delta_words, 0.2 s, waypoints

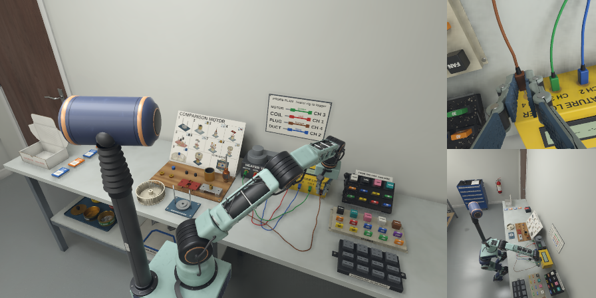R 456 819 959, 8 98 20, -92 0 39, 13. Base. Camera 909, 0 53 85, 100 0 0

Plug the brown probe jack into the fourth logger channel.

R right 5 down 18 away 13 tipaway 0 close 13 B500500500
